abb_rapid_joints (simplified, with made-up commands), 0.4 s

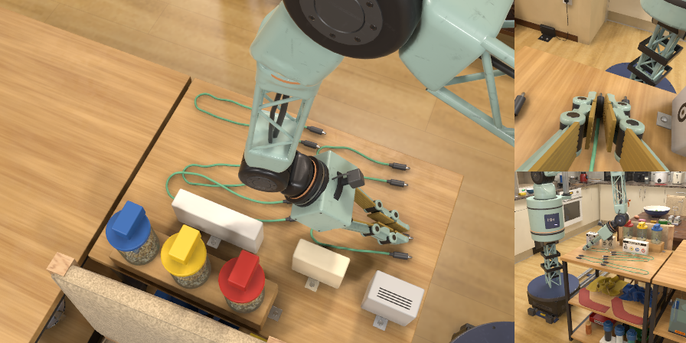R joints -22 68 105 -17 56 -3, 504 106 778, -58 -49 -65, -65 76 0, 11. Torso joints 229. Base. Camera 378 521 1795, 36 -25 -90, -62 -78 -3
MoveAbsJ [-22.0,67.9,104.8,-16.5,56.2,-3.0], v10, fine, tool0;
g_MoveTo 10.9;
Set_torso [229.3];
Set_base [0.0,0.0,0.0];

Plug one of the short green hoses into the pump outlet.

MoveAbsJ [-19.0,65.9,104.3,-11.3,59.0,-2.6], v80, fine, tool0;
g_MoveTo 0.4;
Set_base [0.0,-0.1,0.0];
